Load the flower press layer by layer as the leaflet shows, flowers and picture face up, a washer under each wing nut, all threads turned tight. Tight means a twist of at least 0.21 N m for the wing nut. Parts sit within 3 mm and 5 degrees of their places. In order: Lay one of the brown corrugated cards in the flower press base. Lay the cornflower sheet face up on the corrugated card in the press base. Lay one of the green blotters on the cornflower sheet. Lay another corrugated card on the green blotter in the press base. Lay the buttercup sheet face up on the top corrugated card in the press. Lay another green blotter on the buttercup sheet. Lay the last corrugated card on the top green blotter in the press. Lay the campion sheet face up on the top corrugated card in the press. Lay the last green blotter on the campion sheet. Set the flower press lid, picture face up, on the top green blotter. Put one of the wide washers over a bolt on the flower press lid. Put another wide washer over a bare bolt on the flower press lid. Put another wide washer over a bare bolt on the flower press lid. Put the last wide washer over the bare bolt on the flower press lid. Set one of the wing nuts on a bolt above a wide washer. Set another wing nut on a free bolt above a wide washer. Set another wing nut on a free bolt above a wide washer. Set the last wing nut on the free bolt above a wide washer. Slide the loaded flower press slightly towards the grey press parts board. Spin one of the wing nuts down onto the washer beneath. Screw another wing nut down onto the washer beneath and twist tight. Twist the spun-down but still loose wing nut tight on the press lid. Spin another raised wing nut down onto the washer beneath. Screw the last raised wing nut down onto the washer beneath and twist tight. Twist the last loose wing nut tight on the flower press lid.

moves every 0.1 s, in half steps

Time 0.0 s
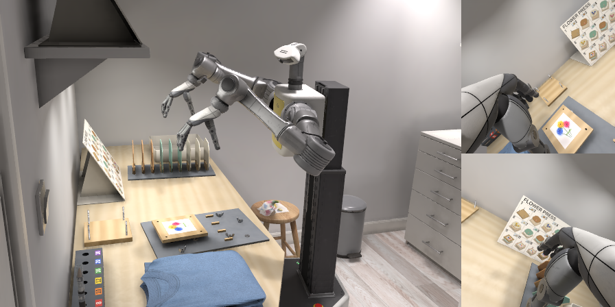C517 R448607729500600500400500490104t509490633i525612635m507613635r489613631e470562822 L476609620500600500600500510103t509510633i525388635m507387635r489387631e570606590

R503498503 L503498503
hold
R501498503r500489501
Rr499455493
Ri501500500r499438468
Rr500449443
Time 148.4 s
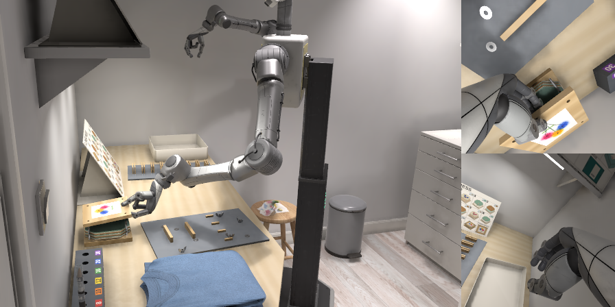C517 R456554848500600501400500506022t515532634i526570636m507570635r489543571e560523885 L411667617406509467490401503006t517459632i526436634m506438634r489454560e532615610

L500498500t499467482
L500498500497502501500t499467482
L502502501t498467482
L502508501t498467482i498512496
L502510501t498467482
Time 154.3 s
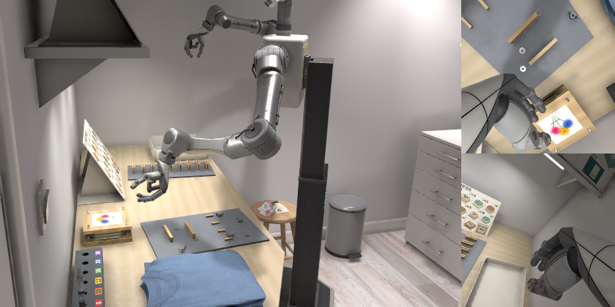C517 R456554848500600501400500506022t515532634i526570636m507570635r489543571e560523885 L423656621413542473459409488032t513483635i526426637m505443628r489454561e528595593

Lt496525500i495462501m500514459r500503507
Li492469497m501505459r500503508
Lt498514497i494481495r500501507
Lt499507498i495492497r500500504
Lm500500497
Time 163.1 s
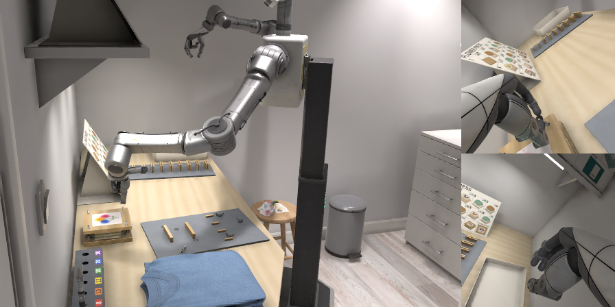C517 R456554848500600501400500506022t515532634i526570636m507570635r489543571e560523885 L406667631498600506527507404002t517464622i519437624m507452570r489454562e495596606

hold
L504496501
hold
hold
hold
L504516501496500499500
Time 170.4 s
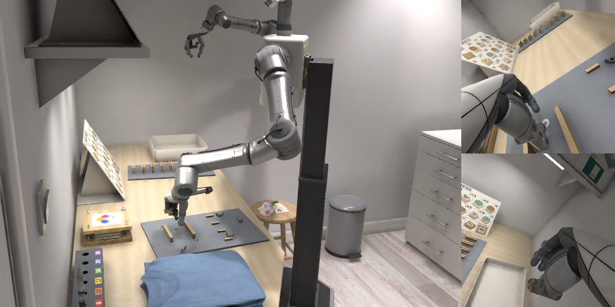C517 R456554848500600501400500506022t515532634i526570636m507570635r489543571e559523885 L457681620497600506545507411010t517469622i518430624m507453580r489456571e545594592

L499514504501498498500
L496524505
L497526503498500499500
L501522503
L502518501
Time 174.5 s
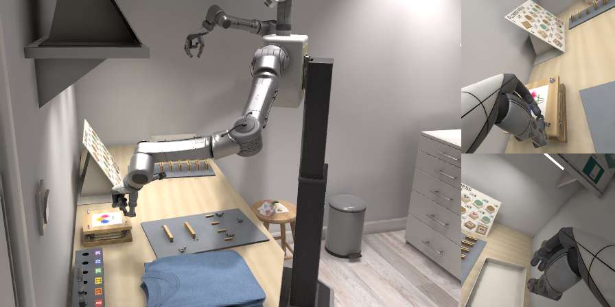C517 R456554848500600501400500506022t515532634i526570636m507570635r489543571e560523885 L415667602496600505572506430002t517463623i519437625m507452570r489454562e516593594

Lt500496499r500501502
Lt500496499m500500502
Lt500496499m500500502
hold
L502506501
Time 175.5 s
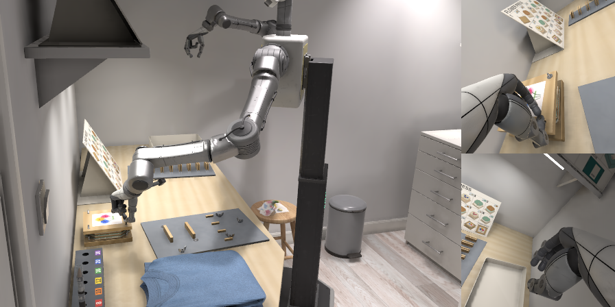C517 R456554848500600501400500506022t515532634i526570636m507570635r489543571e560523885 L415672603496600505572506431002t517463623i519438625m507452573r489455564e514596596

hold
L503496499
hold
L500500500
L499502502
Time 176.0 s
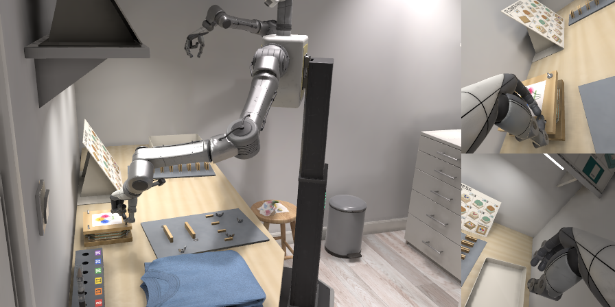C517 R456554848500600501400500506022t515532634i526570636m507570635r489543571e560523885 L414672602495600504572506431002t517463623i519437625m507452573r489455565e514596597

L499504502
L502506501
L503506499
Lt500496499
L502498501
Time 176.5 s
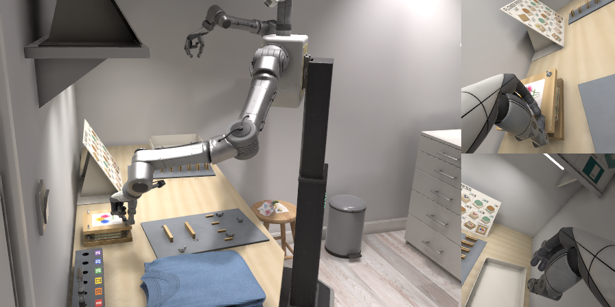C517 R456554848500600501400500506022t515532634i526570636m507570635r489543571e560523885 L414674602496600505572506431001t517463623i519438624m507452573r489455565e513597597

Lt500496499
Lt500496499
L502500501t500498499i501502499
L502506501t500500499i500501500
L502508501t500501500i500499500
L502506501
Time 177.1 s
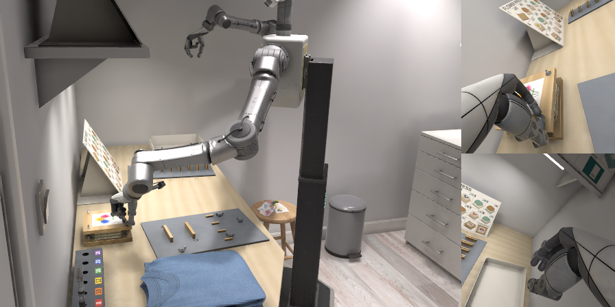C517 R456554848500600501400500506022t515532634i526570636m507570635r489543571e560523885 L414675602496600504572506431002t517463622i519438625m507452573r489455565e513597598

L502500501t500502501i500498500
L504494501t499504500i499495500m500500502r500501502
L504488501t499506499i499493499m500501505r500501504
L502482501t499503499i499495499m500501505r500501505
L502474501t500501500m500500504
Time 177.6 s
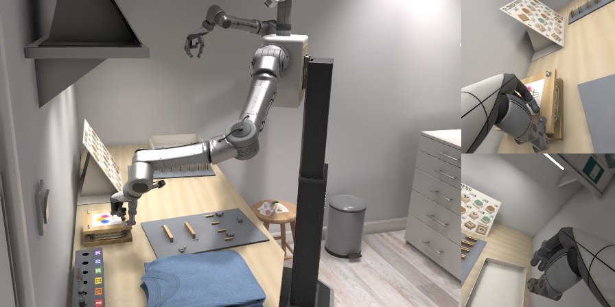C517 R456554848500600501400500506022t515532634i526570636m507570635r489543571e560523885 L414674603495600504572506431010t517468622i518431624m507453577r489456568e513597597

L502470501
L515470499500492500500m500500502r500500501
L539476497500478500500
L562486499500466500500
L577498500499458502500
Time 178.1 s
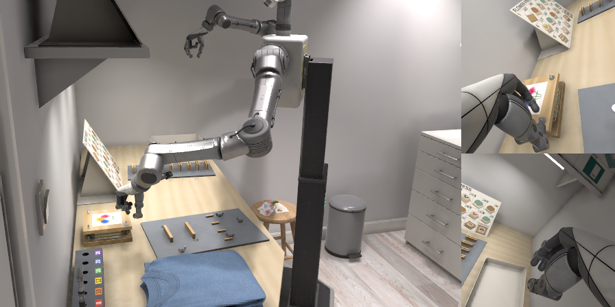C517 R455554848500600501400500506022t515532634i526570636m507570635r489543571e560523885 L421668602495600503582506443010t517468622i518430624m507453580r489456571e526593592

L583508500499454502500
L582512502502452501500
L580512501502452501500
L580512501500452500500
L583512500499452502500
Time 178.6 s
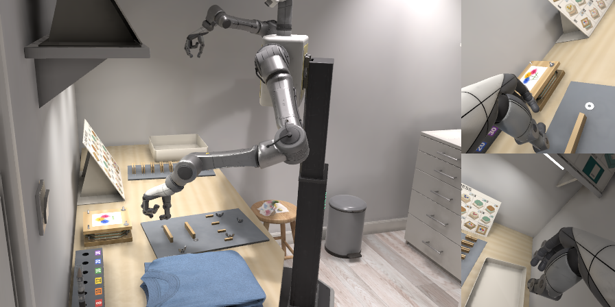C517 R456554848500600501400500506022t515532634i526570636m507570635r489543571e559523885 L443670602494600501598506483010t517468622i518430624m507453580r489456571e555601598

L584512498499450502500
L584514498500450500500
L584514498498450499500
L582514497498452499500
L581516499501452498500
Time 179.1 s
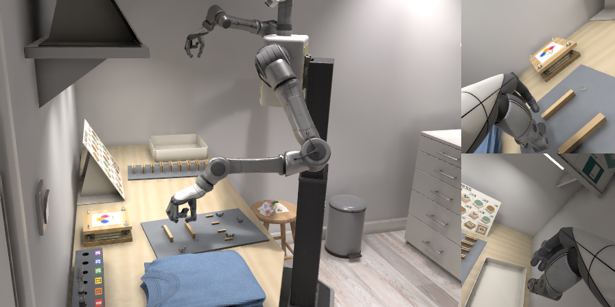C517 R456554848500600501400500506022t515532634i526570636m507570635r489543571e559523885 L465673601493600498596507528010t517468622i518430624m507453580r489456571e578617625

L568528499501452498500
L547544498499452497500e505544606
L525544500499462497500e494528566
L510526501e496510522
L504510499500494500500e500500500
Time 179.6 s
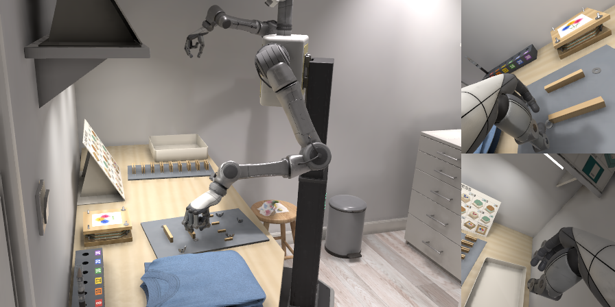C517 R456554849500600501400500506022t515532634i526570636m507570635r489543571e559523885 L476681601495600497580506559010t517468622i518430624m507453580r489456571e581625645

L503502499500498500500
hold
hold
hold
hold
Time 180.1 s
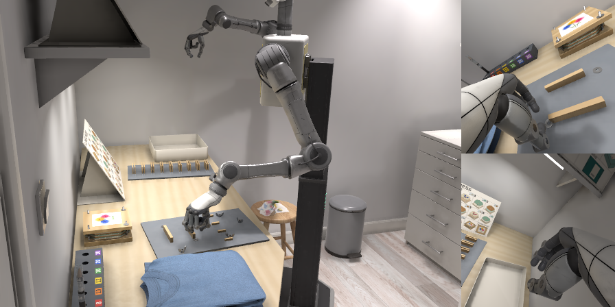C517 R456554848500600501400500506022t515532634i526570636m507570635r489543571e559523885 L476681601495600496580507560010t517468622i518430624m507453580r489456571e582625645

L501502498
L501502496
hold
L501500498
hold
hold
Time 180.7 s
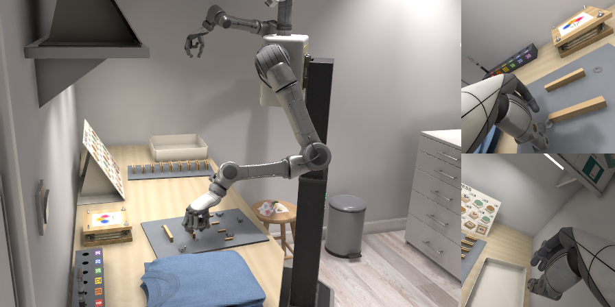C517 R456554848500600501400500506022t515532634i526570636m507570635r489543571e559523885 L476681601495600496580506560010t517468622i518430624m507453580r489456571e581625645

L497514501e500498489
L497528503e496496482
L497528501e495498490
L501522498
L501518498
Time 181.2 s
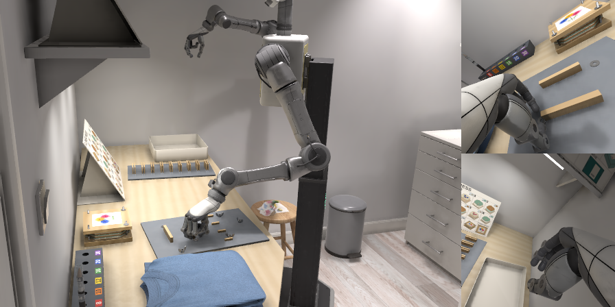C517 R456554848500600501400500506022t515532634i526570636m507570635r489543571e559523885 L475688601495600496580506560010t517468622i518430624m507453580r489456571e581625643

L502516501
hold
L503502499
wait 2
Lt500497501i500504500
Lt501496500i501505500
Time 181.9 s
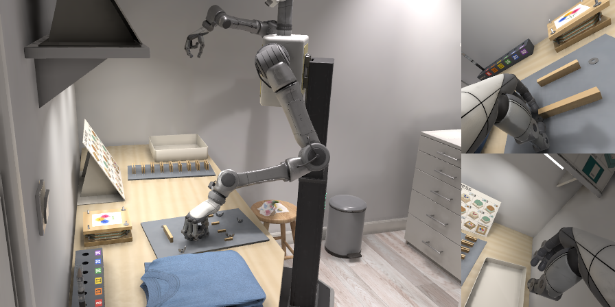C517 R456554848500600501400500506022t515532634i526570636m507570635r489543571e559523885 L475689602495600496580507560009t517467622i518431624m507453580r489456571e580625644

Lt501496500i501505500
Lt501495500i501505500
Li500505500
Lt500496500i500505500
Lt500499500i500502499
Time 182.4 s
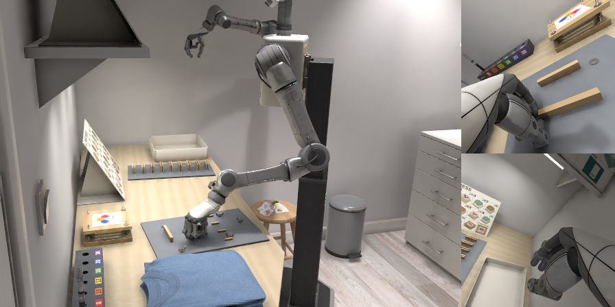C517 R456554848500600501400500506022t515532634i526570636m507570635r489543571e559523885 L475689601495600496580507560001t517463623i519437624m507453580r489456571e580625644

Lt501496498i501504497m500500498r500500498
L503500499t500495498i501505497m500500496r500500497
L503490499r500500497
L501482498m500500497r500500497
L501478498t500497499i500503499m500500497r500500497
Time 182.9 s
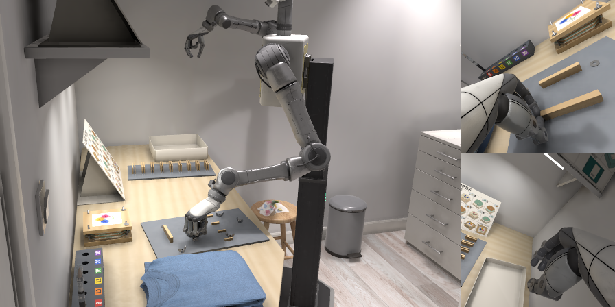C517 R456554848500600501400500506022t515532634i526570636m507570635r489543571e559523885 L475686601495600496580507560000t518459621i520441622m507453575r489456567e581625643

L498460499t500498500i500502500m500500497r500500497
L494430498t500499500i500501500m500500497r500499497
L474426495500496500500t500499500i500501500m500500497
L441448492501488498500t500502501i500498502m499500507r500501507
L422472492501486498500t500498501i500501502
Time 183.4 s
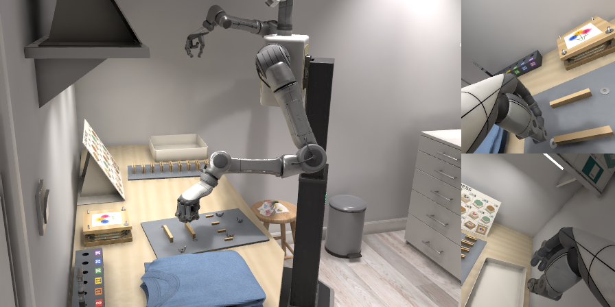C517 R456554848500600501400500506022t515532634i526570636m507570635r489543571e559523885 L466672601495600496576506564000t518458621i520441623m507454576r489457568e576625638

L449488495500490500500t500498501i500503501
Lt500497501
Lt500499500i500502499
Lt500497499i500504498m500500498r500499498
L511498500500502500500t500498499i500503499
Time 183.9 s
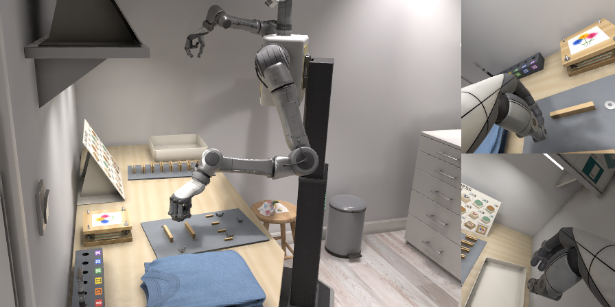C517 R456553848500600501400500506022t515532634i526570636m507570635r489543571e560523885 L462671600495600496574506567000t519456622i519443624m507453578r489456570e569628638

L523496502500506500500t500503499i500497499m500499500r500500499
L540502501500508500500t499509500i499490500m500500502r500500501
L554518502500510500500t498511500i498488500m500500502r500500502
L554536502502514501500
L540550501502514501500i499496500
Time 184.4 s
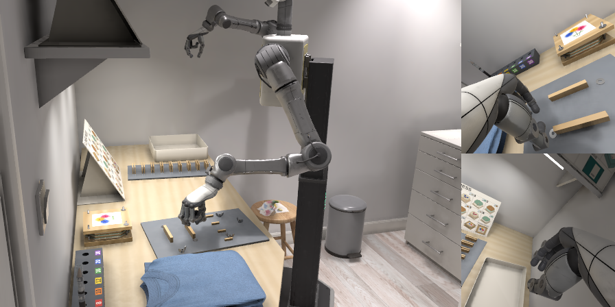C517 R456554848500600501400500506022t515532634i526570636m507570635r489543571e559523885 L473676601495600497581506559008t517467622i518431624m507453580r489456571e580623639

L522546499500510500500
L507526498500506500500
hold
hold
hold
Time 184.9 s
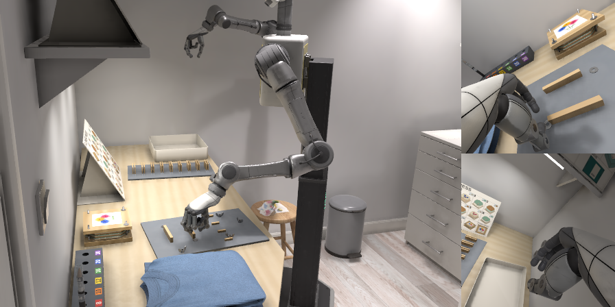C517 R456554848500600501400500506022t515532634i526570636m507570635r489543571e559523885 L475681601495600497583506556009t517468622i518430624m507453580r489456571e583622639

hold
L503500499
hold
L500502500
L498514499
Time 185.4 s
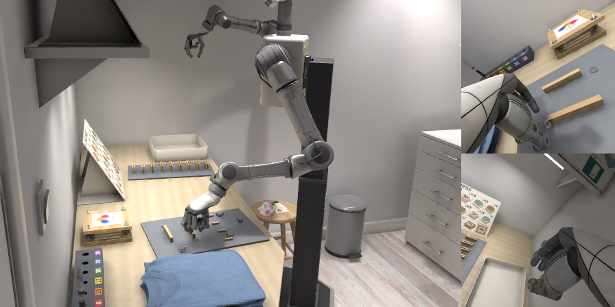C517 R456554848500600501400500506022t515532634i526570636m507570635r489543571e559523885 L475682601495600497583506556009t517468622i518430624m507453580r489456571e583622639

L498526499
L500528500499500502500
L502524501
L503520499
L501516498
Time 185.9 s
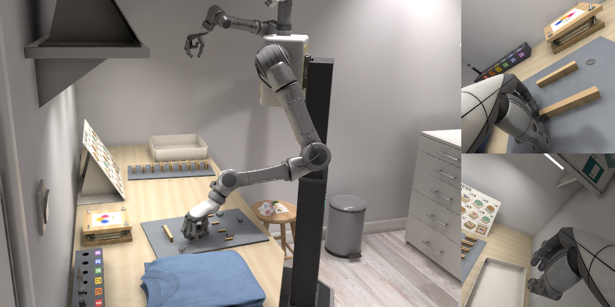C517 R456554848500600501400500506022t515532634i526570636m507570635r489543571e559523885 L475688601494600496583507556009t517468622i518430624m507453580r489456571e581624642

L501510498
hold
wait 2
Lt500498501i500503500
Lt501497501i501505500
Li501505500
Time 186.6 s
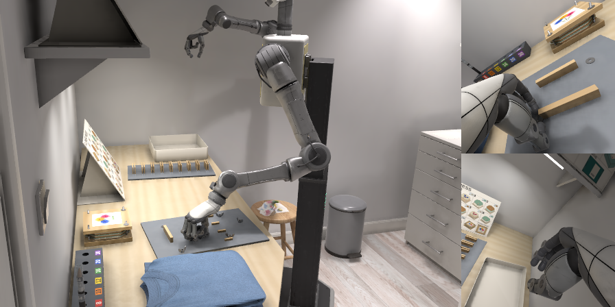C517 R456554848500600501400500506022t515532634i526570636m507570635r489543571e559523885 L475689601494600496583507556008t517467622i518433624m507453580r489456571e581624642

Lt501496501i501505500
Lt500496500i500505500
Lt501495500i500505500
Lt501495500i501505500
Lt500499500i500502499
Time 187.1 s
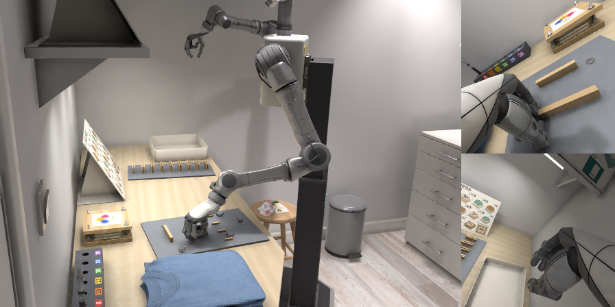C517 R456554848500600501400500506022t515532634i526570636m507570635r489543571e559523885 L474689601494600496583507556002t517464623i519438624m507453580r489456571e581624642

Lt500495498i500504497m500500498r500500498
Li501505497m500500496r500500497
L501502498r500500497
L502500494i501505498m500500497r500500497
L503496492m500500497r500500497
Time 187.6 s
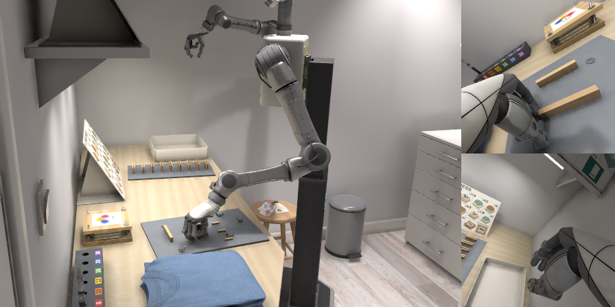C517 R456554848500600501400500506022t515532634i526570636m507570635r489543571e559523885 L474689601494600496583507556002t517465622i519438624m507453576r489456568e581624642

L505490491
L505482493m500500497r500499497
L505474493
L499458496500498500500m500499497r500499497
L492434497
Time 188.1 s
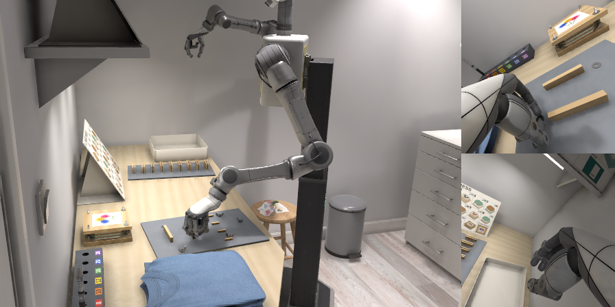C517 R456554848500600501400500506022t515532634i526570636m507570635r489543571e559523885 L475683599494600496582507556003t517464622i519438624m507453571r489455563e582623639

L473428497500494500500e484494469
L442448496500488500500
L415472495501484498500
L399484492501480498500
L395488490500478500500
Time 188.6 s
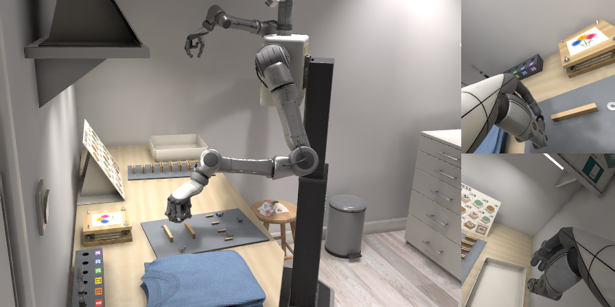C517 R456554848500600501400500506022t515532634i526570636m507570635r489543571e559523885 L458671598495600496575506566003t517464622i519438624m507452570r489455562e565628635

L396490493499480502500
L398488496500480500500
L398488494498478499500e374510508
L396488493497478501500e374502508
L396490495497480501500
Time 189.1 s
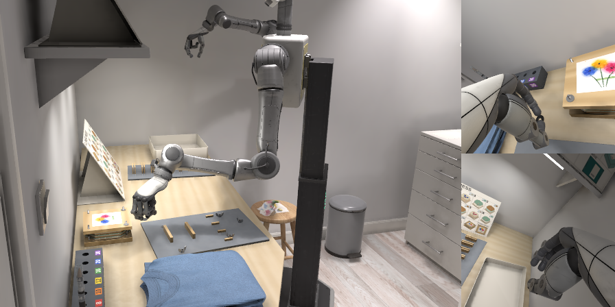C517 R456554848500600501400500506022t515532634i526570636m507570635r489543571e560523885 L429668596496600495560506580003t517464622i519438624m507452570r489455562e531632637

L394490494500480500500
L395488492500478500500
L396488493497478501500
L396488493497480501500
L402494495499480502500
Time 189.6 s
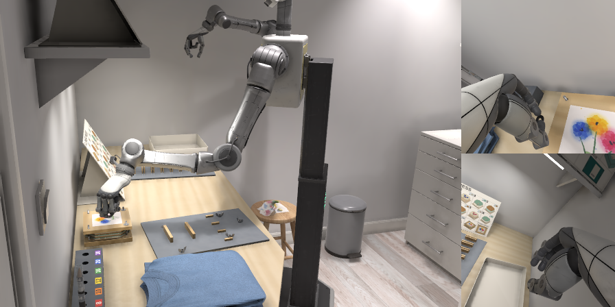C517 R456554848500600501400500506022t515532634i526570636m507570635r489543571e560523885 L399665595498600495543506590003t517464622i519438624m507452570r489455562e497625642

L415506495499480502500
L440512496497484501500
L471508498
L494502498499498502500
L503498499
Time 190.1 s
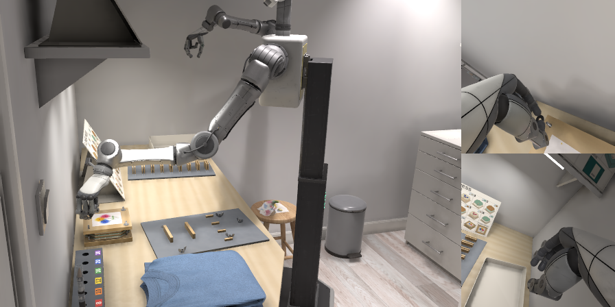C517 R455554848500600501400500506022t515532634i526570636m507570635r489543571e560523885 L385667594498600494532506594003t517464622i519438624m507452570r489455562e480616645

hold
hold
hold
L498516499501500498500
L496530501
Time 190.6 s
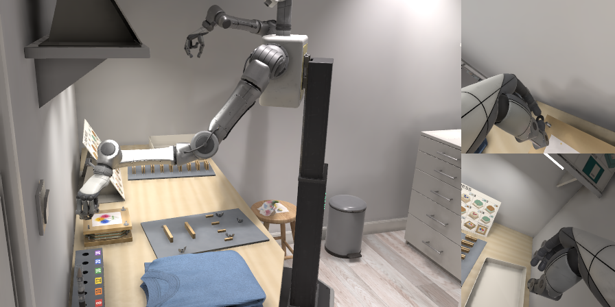C517 R456554848500600501400500506022t515532634i526570636m507570635r489543571e560523885 L385668594498600494532506594003t517464622i519438624m507452570r489455562e480616646

L498526499
L501514496502500501500
hold
hold
hold
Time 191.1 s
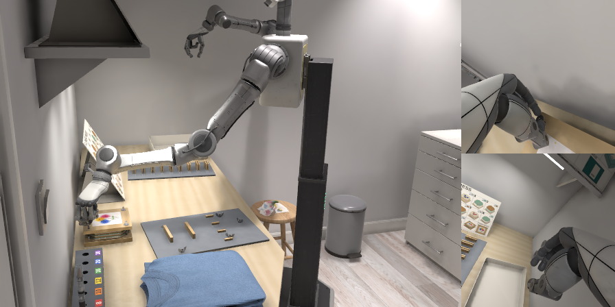C517 R456554848500600501400500506022t515532634i526570636m507570635r489543571e560523885 L385672593498600495532505594003t517464622i519438624m507452570r489455562e478615646

hold
hold
hold
L504498499
L504496499
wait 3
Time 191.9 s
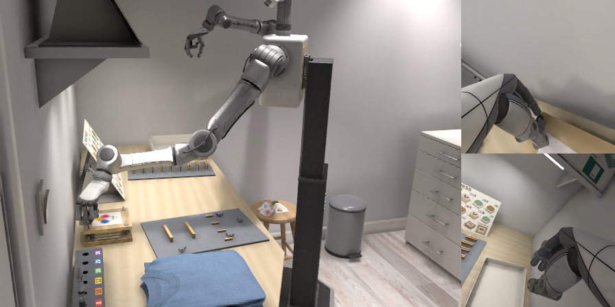C517 R456554848500600501400500506022t515532634i526570636m507570635r489543571e560523885 L385672593498600495532505594003t517464622i519438624m507452570r489455562e479615646

L501502498
L501504496
L503506499
L503506499
L503504499
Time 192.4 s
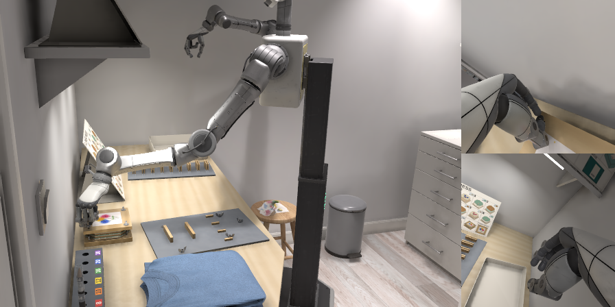C517 R456554848500600501400500506022t515532634i526570636m507570635r489543571e560523885 L385674593498600495532505594003t517465622i519438624m507452570r489455562e478615646

hold
hold
L502504501t501496499i500503499
L502508501t500499500i500501500
L502506501t500501500i500499500
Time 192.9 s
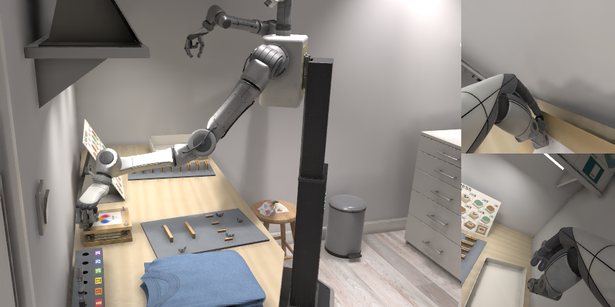C517 R456554848500600501400500506022t515532634i526570636m507570635r489543571e560523885 L385675593498600495532505594003t517464622i519438624m507452570r489455562e478614646

L503504499
L503498499t500502500i500499500
L503492499t499504500i499494500m500501505r500501504
L504484499t499504500i499493500m500500506r500501506
L504480499m500500507r500501506
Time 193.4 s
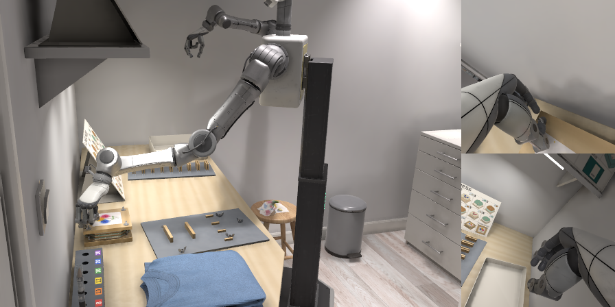C517 R456554848500600501400500506022t515532634i526570636m507570635r489543571e560523885 L385674593498600495532505594010t517469622i518431624m507453575r489456567e478615646

L502474501t500499500m500500505r500501505
L506470502t500499500m500500502
L529472514500502500500m500500502e532522494
L555480530500506500500
L577494540500508500500
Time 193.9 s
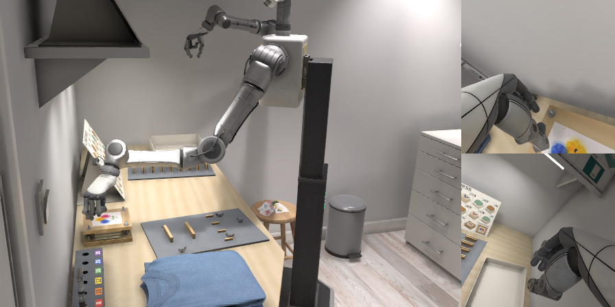C517 R456554848500600501400500506022t515532634i526570636m507570635r489543571e560523885 L392667597498600495535506593010t517468622i518430624m507453580r489457571e487620645

L586506545500510500500
L590512547500510500500
L591514547501510498500
L591514549501510498500
L589514549500510500500e593528518
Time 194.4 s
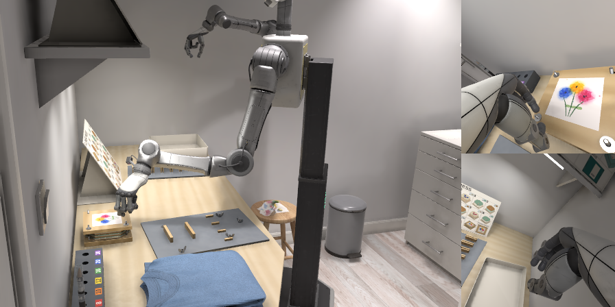C517 R456554848500600501400500506022t515532634i526570636m507570635r489543571e560523885 L416670611497600494544507590010t517468622i518430624m507453580r489457571e513633650

L590514547500510500500e594522516
L591514547501510498500e595518514
L591516547501510498500e598508494
L586518545502510501500e596500487
L566534534502508501500e578492477
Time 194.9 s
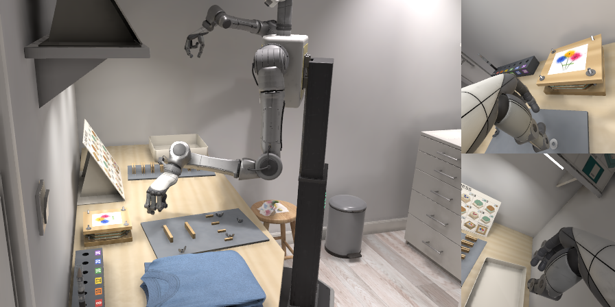C517 R456554848500600501400500506022t515532634i526570636m507570635r489543571e560523885 L438674622496600494551507586010t517468622i518430624m507453580r489457571e540637651

L545548522501508498500e554490474
L524536511501506498500
L509516503
hold
L503500499
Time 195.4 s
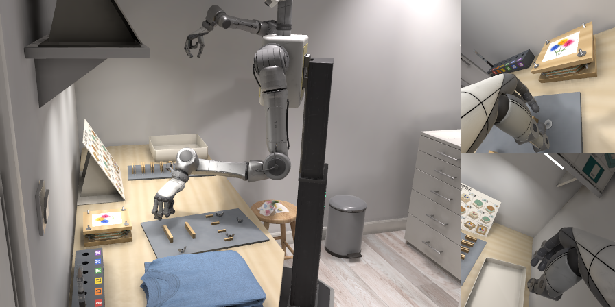C517 R456554848500600501400500506022t515532634i526570636m507570635r489543571e559523885 L444681626496600494554507584010t517468622i518430624m507453580r489457571e548636648

hold
hold
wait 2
L501500498
L501502498
hold
